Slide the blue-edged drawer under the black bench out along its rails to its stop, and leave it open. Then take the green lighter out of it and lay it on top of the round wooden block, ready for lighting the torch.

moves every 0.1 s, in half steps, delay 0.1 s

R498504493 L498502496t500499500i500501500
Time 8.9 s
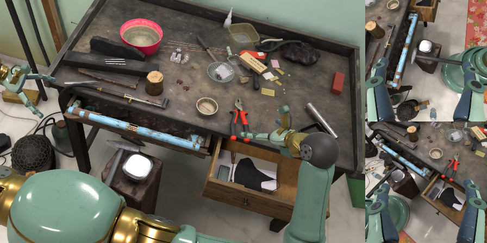C554 R565650356468564570591499542083t500451596i500549597e575671285 L441660375574567502491514401083t500550596i500451597e371677353

L513506500502500501500t500490500i500512500
L535512505505500504500t500488500i500512500
L562518512506502508500t500492501i500504501
L585526515508502509500t500488501i500519501
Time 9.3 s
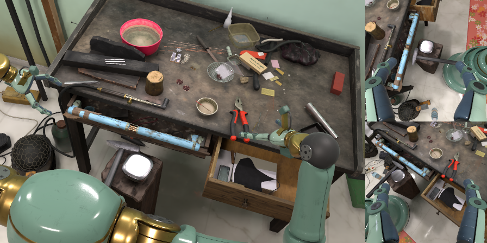C554 R565650356468564570591499542083t500450596i500549597e575671285 L447662376573569503490515402067t500539597i500461597e374678356

L597532517510502510500t500500499i500503499
L600536517510500510500t500502499i500500499
L600542517510500510500t500501500i500502499
L597546517510502510500t500500499i500497499
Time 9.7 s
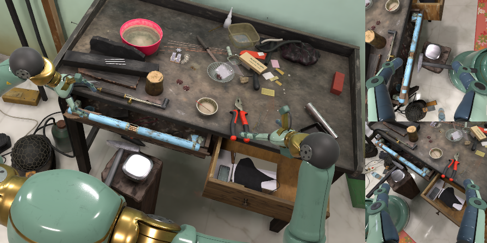C554 R565650356468564570591499542083t500450596i500549597e575671285 L467669381567574507488520403061t500537597i500466598e390679371

L595552516511502512500
L594556515511502512500t500501499
L590560514510502510500
L587564514510500510500
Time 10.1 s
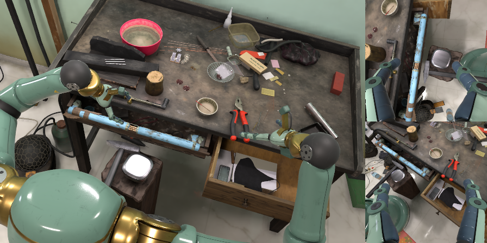C554 R565650356468564570591499542083t500450596i500549597e575671285 L486679384561579511484526405061t500537596i500465597e408682378

L582568513510500510500i500499500
L580572513510502510500
L574578514510502510500
L565584515511502512500
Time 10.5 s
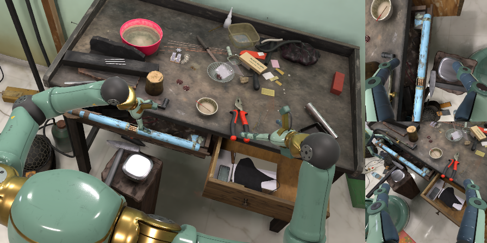C554 R565650356468564570591499542083t500450596i500549597e575671285 L506695389553583516480531407062t500537596i500464597e424686380

L554582513510502510500
L542576511508500509500
L529566508506500505500
L519554505505500504500
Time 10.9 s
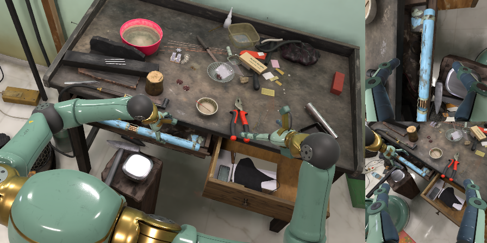C554 R565650356468564570591499542083t500450596i500549597e575671285 L517712392547586521477535409062t500537596i500464597e435690378

L509536502
L503516500
hold
hold
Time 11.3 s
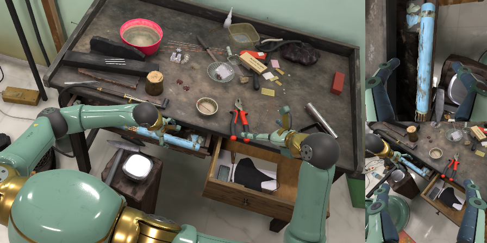C554 R565650356468564570591499542083t500450596i500549597e575671285 L519719393546586522477536410062t500537596i500464597e437693377

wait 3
L495498496
hold
hold
L500504497t500498500i500501500
L509526502t500488500i500512500
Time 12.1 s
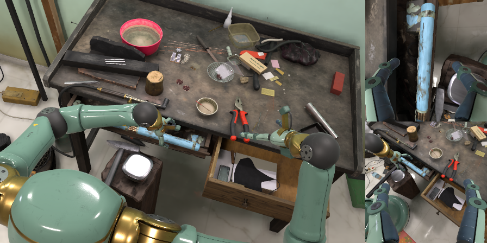C554 R565650356468564570591499542083t500450596i500549597e575671285 L519718393546586522477536410062t500537596i500464597e437693377

L521548509500502500500
L526560513t500491500i500512500
L527560511t500496500i500512500
L524550509t500497500i500512500
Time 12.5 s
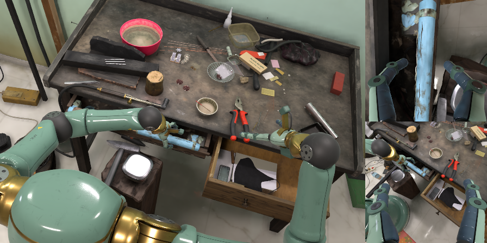C554 R565650356468564570591499542083t500450596i500549597e575671285 L523727395546586522476536410040t500526596i500475597e441696375

L518538507t500494500i500505500
L509520502t500489500i500503500
Lt500491498i500515495
L497500497t500479490i500534479
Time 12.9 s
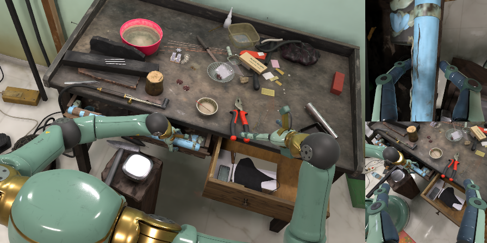C554 R565650356468564570591499542083t500450596i500549597e575671285 L528735397546586522476536410025t500519596i500482597e445698372

Lt500471479i500542460
Lt500470477i500541455
Lt500470478i500541455
Lt500472480
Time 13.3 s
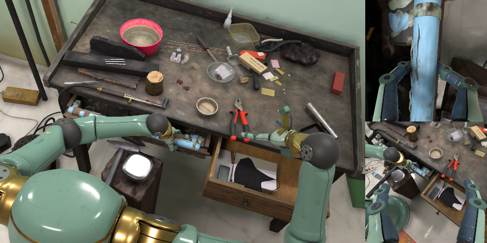C554 R565650356468564570591499542083t500450596i500549597e575671285 L528736397546586522476536410015t500513593i500487596e446698372

Li500541454
L493494489
L490494474e497512495
L484494451t500474482i500541453
L479494431
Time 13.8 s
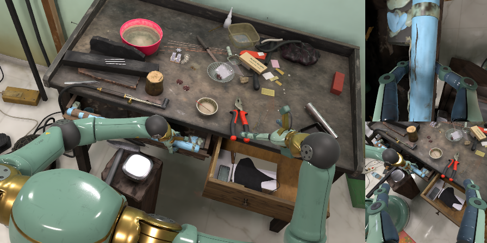C554 R566650356468564570591499542083t500450596i500549597e575671285 L527736394546586522476535409014t500511593i500486597e445699372

L474494417t500475483i500541454
L472494410
L472494408
L472494408t500476484i500541455
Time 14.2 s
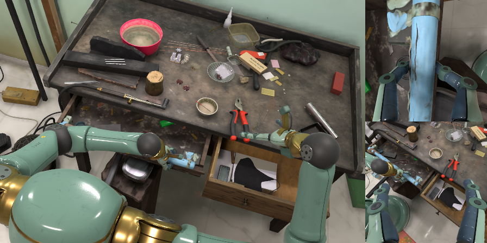C554 R565650356468564570591499542083t500450596i500549597e575671285 L523736377546586522476535410014t500511593i500486597e440704371

L474494412i500541456e493524484
L474494417
L477494427
L481494438t500476485i500540457
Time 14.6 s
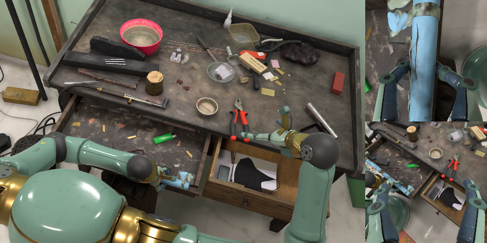C554 R565650356468564570591499542083t500450596i500549597e575671285 L518736360546586522476535409015t500512593i500486597e438709367

L485494452
L486494463i500540458
L490494474
L492496481t500476485
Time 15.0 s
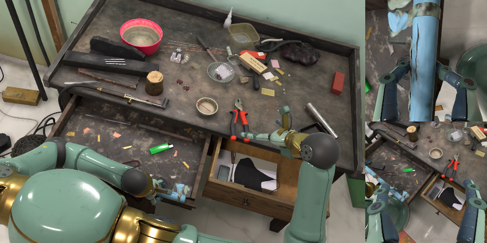C554 R565650356468564570591499542083t500450596i500549597e575671285 L516736351546586521476535409015t500512594i500486597e439711365

L494496488i500540459
hold
R495502493 Lt500478487i500540460
L495494493
Lt500480489i500539462
Lt500489496i500526486
L497494495t500499500i500501500
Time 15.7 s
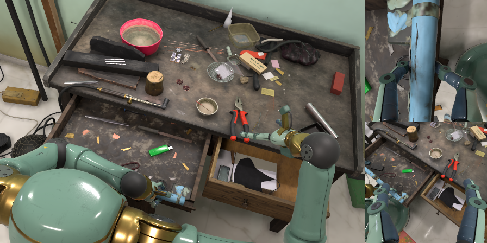C554 R565650356468564570591499542083t500450596i500549597e575671285 L515736350546586522476535410015t500512594i500486597e439712364

L497496497t500502500i500498500
Lt500504500i500497499
L497488500500500500500t500511501i500491498
L496472499t500512501i500491498
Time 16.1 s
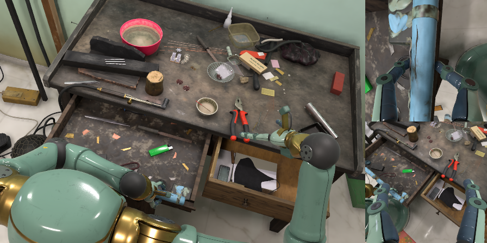C554 R565650356468564570591499542083t500450596i500549597e575671285 L515735349546586522476536410024t500515594i500480598e439711365

L492454504496494499500t500508501i500493499
L489442514491482495500t500503501i500498500
L486448533487474494500t500501501i500501500e490476522
L486470555485470493500e474478523
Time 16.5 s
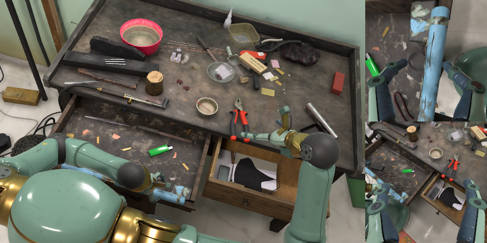C554 R565650356468564570591499542083t500450596i500549597e575671285 L514724352546586522485532406041t500525596i500473597e440709367

L484492570484466492500
L485506573482466493500
L486512574482466493500
L485512575484466492500
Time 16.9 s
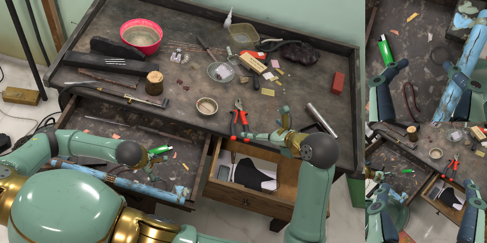C554 R565650356468564570591499542083t500450596i500549597e575671285 L511723366545586522509520402040t500525596i500474596e434706370

L485512575484468492500
L486514574484468492500
L487512567485470493500
L489510555487474494500
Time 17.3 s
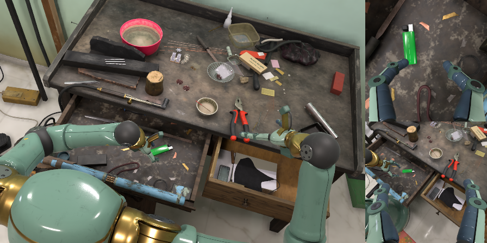C554 R565650356468564570591499542083t500450596i500549597e575671285 L508726383545586522534506406040t500525596i500474596e428707370

L491506536491482495500
L496504515
hold
hold
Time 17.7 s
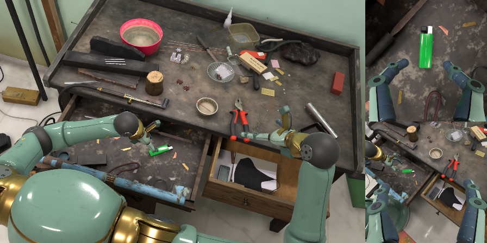C554 R565650356468564570591499542083t500450596i500549597e575671285 L507727389545586522543500410040t500525596i500474596e427707370

L497500497
L502510501500500500500t500496499i500506499
L509530505t500485497i500521495
L515546504500498500500t500493499i500510499
L516552505t500504501i500495501
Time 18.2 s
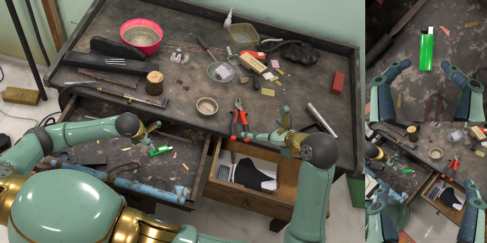C554 R565650356468564570591499542083t500450596i500549597e575671285 L508730390545587522543500410028t500520595i500481595e427707370

L512548504
L507538503500500500500
L504524501
hold
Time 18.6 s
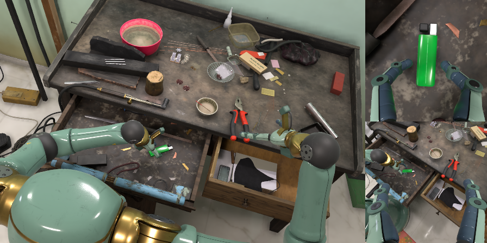C554 R565650356468564570591499542083t500450596i500549597e575671285 L511740392545587522544500410034t500523596i500478596e430710367

hold
hold
L497502497t500488500i500511500
Lt500488497i500517496
Lt500479492i500529487
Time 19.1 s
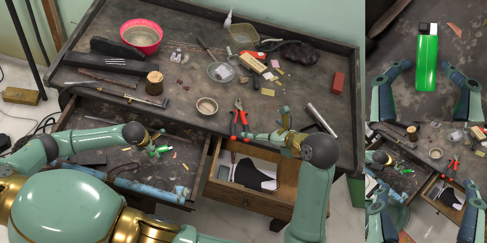C554 R565650356468564570591499542083t500450596i500549597e575671285 L511741392545587522544500410027t500520597i500481597e430711367

Lt500473484i500535475
L498502499t500480491i500526486
Lt500483493i500522490
Lt500481492i500524488
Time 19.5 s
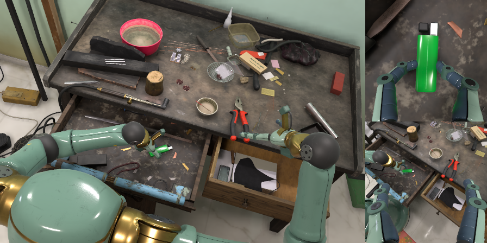C554 R565650356468564570591499542083t500450596i500549597e575671285 L511741392545587522544500410018t500515595i500486595e430711367

L498498499t500478489i500529482
L498480499t500475486i500533477e509498502
L497456500t500476487i500532478
L497430500t500483493i500524488
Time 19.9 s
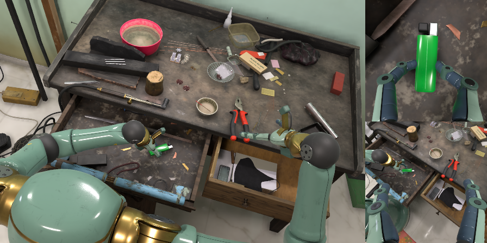C554 R565650356468564570591499542083t500450596i500549597e575671285 L511738392545587522544500410018t500515595i500486595e430711367

L496410502500498500500t500484494i500523489
L497396503
L497392507500498500500t500484493
L495394516500498500500
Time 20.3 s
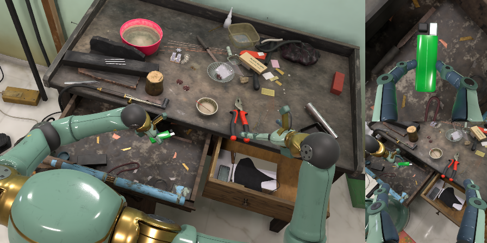C554 R565650356468564570591499542083t500450596i500549597e575671285 L511719393544587523545500411018t500515596i500486595e432703372

L492398529500496500500e521448522
L485410550
L480424569500498500500
L477444585500498500500
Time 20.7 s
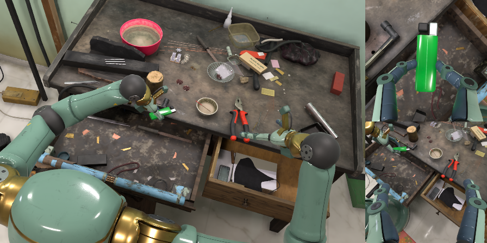C554 R565650356468564570591499542083t500450596i500549597e575671285 L509698402544587524547500412018t500515596i500486595e435692377

L476464596501496498500
L475484601
L472496598500498500500
L475502588500498500500
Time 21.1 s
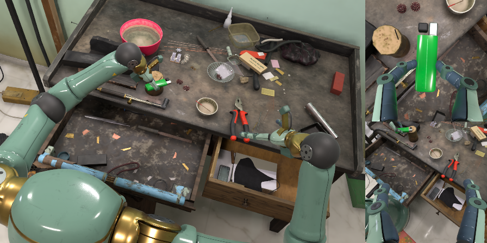C554 R565650356468564570591499542083t500450596i500549597e575671285 L504692423544587524549500413018t500515596i500486595e436682380

L478504575
L480504559500498500500
L484502541
L488500518
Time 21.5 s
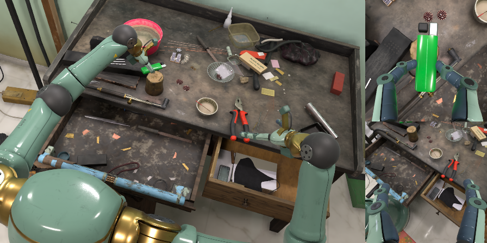C554 R565650356468564570591499542083t500450596i500549597e575671285 L500692439543587524550500413018t500515596i500486595e440674381

L492500501
hold
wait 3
L495502491
hold
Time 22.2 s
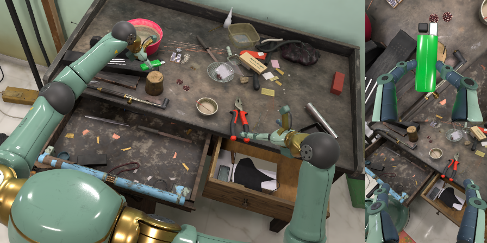C554 R565650356468564570591499542083t500450596i500549597e575671285 L499692441543587525550500413018t500515596i500486595e443671380

hold
hold
L504516485501498498500
L512532479
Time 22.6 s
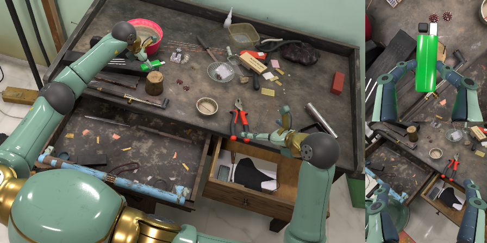C554 R565650356468564570591499542083t500450596i500549597e575671285 L500693441543587525550500413018t500515596i500486595e443672380

L510540482
L503540487
L498534490
L495524493
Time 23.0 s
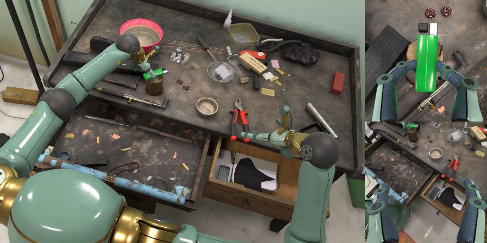C554 R565650356468564570591499542083t500450596i500549597e575671285 L502701439543587525551500414018t500515596i500486595e442677380

hold
L495504493
Lt500480490i500528483
Lt500477487i500532478
Lt500481491i500528484
Lt500493498i500511497
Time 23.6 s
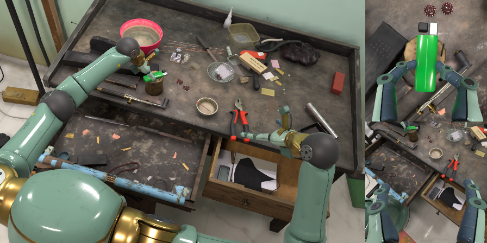C554 R565650356468564570591499542083t500450596i500549597e575671285 L502703439543586525551500414018t500515595i500486595e442679380

L494500495t500501500i500499500
Lt500504500i500497500
L495500493t500505500i500495500
L493488489t500518501i500482501
L490470490t500521500i500478500
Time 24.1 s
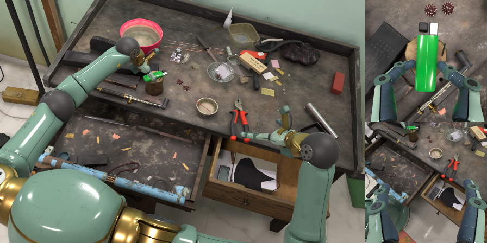C554 R565650356468564570591499542083t500450596i500549597e575671285 L502703439543587525551500414027t500520596i500482596e442678380

L486448486t500513500i500485500
L482432480t500503500i500495500e503476503
L478424470
L474424459
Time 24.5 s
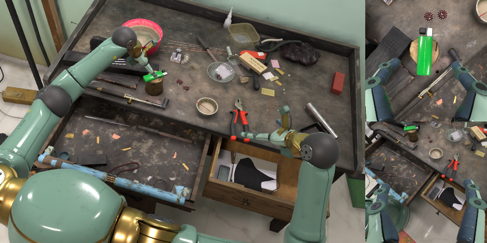C554 R565650356468564570591499542083t500450596i500549597e575671285 L500693437543586526551500414061t500536596i500465596e440675381

L473432454
L475446454
L480458461
L484468469
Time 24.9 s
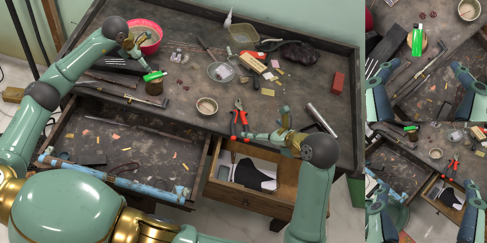C554 R565650356468564570591499542083t500450596i500549597e575671285 L495678428543586526551500414059t500535596i500465597e433673382

L488482483
hold
L497500495
hold
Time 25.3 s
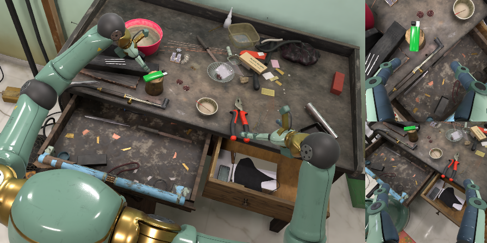C554 R565650356468564570591499542083t500450596i500549597e575671285 L494674425543586526551500414059t500535596i500465597e431672382

hold
L497502497
hold
hold
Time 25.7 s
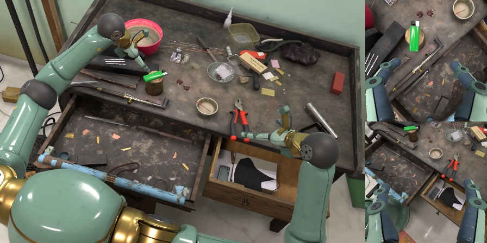C554 R565650356468564570591499542083t500450596i500549597e575671285 L494675425543586525551500414059t500535596i500465597e431672382

hold
hold
hold
hold
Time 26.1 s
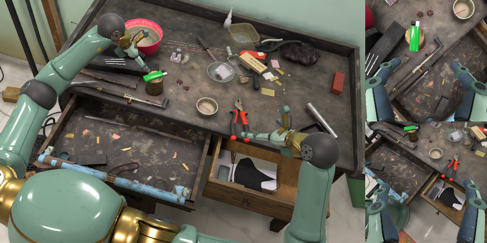C554 R565650356468564570591499542083t500450596i500549597e575671285 L494675425543586525551500414059t500535596i500465597e431672382

done
